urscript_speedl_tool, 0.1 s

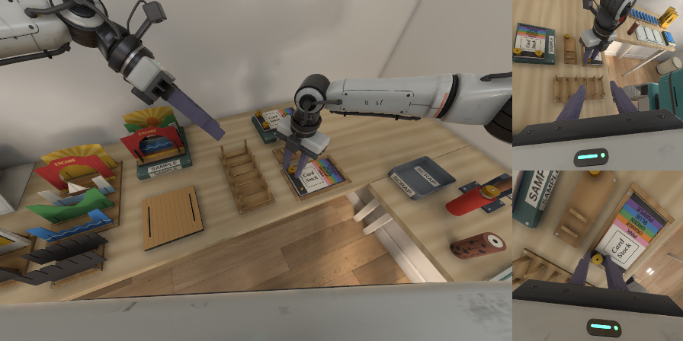R 114 472 349, 0 100 0, 73 0 -68, 34. L -92 281 322, 66 74 -12, 32 -42 -85, 60. Base. Head -2 54. Camera 504, 0 81 59, 100 0 0

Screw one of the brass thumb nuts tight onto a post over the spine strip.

speedl(in_tool([0.000, 0.000, 0.000, 0.00, -0.01, -2.10]), a=5) # right
rq_move(186) # right
speedl(in_tool([0.000, 0.000, 0.000, 0.00, 0.00, 0.00]), a=5) # left
rq_move(135) # left
set_base([0.000, 0.000, 0.00])
set_head([0.00, 0.00])
